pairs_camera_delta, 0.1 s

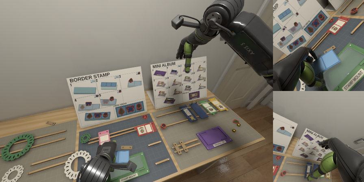R 196 -120 498, 0 75 67, -1 -67 75, 96, tips 15 -12 123, 21 106 124, 4 106 125, -13 107 122, -28 104 102. L -105 307 540, 0 74 67, 5 67 -74, 29, tips 16 -17 107, 16 -78 108, 6 -45 63, -10 -42 57, -21 -41 51. Base. Camera 633, 0 -74 -67

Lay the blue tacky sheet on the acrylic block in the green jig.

R: position x=+0 y=+0 z=+0 | L: position x=+36 y=+14 z=-6 rotation rx=+0.2 ry=-6.8 rz=-6.0 grip=-15 thumb thumb_x=+0 thumb_y=-4 thumb_z=-1 index index_x=+1 index_y=+6 index_z=-2 middle middle_x=+0 middle_y=+0 middle_z=+0 ring ring_x=+0 ring_y=+0 ring_z=-1 little little_x=+1 little_y=+0 little_z=+0
